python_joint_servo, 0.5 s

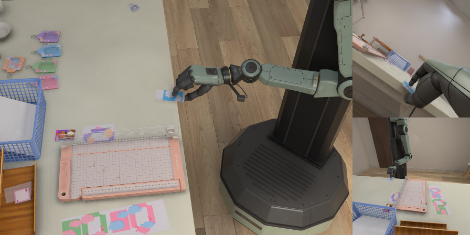R joints 64 -25 117 63 -22 -64, 359 -342 5, 50 -49 -71, 50 -50 71, 12, tips 20 34 149, 21 78 150, 8 52 90, -14 48 80. Torso joints 518. Camera 1242 337 1173, -51 -40 -76, -63 78 1
arm.servo_j([1.118, -0.444, 2.042, 1.104, -0.379, -1.122])
arm.gripper.move(0.012)
arm.move_thumb(0.020, 0.034, 0.149)
arm.move_index(0.021, 0.078, 0.150)
arm.move_middle(0.008, 0.052, 0.090)
arm.move_ring(-0.014, 0.048, 0.080)
torso.move(0.518)

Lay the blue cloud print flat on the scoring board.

arm.servo_j([1.098, -0.437, 2.088, 0.967, -0.388, -0.976])
arm.gripper.move(0.006)
arm.move_thumb(0.020, 0.038, 0.149)
arm.move_index(0.021, 0.073, 0.151)
arm.move_middle(0.008, 0.053, 0.090)
arm.move_ring(-0.014, 0.049, 0.080)
